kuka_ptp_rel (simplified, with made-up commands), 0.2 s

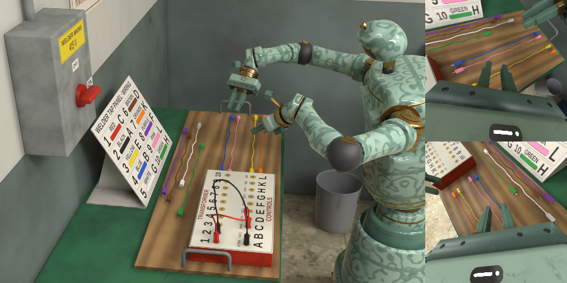R joints 107 36 -81 90 116 -62 5, 646 -55 150, 32 65 -69, 90 -44 0, 22. L joints 118 54 -95 128 79 -59 64, 556 105 150, 60 -48 -63, -63 -78 0, 22. Torso joints 182. Base. Camera 548 1746 993, 8 -87 -48, -99 -10 1

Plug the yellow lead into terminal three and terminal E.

R: PTP_REL {A1 0.01, A2 0.11, A3 0.02, A4 0.13, A5 0.00, A6 0.02, A7 0.02}
L: PTP_REL {A1 0.05, A2 -0.06, A3 0.01, A4 0.07, A5 -0.01, A6 -0.11, A7 0.15}
SET_base({forward -4.0, left -20.0, turn_left -1.17})
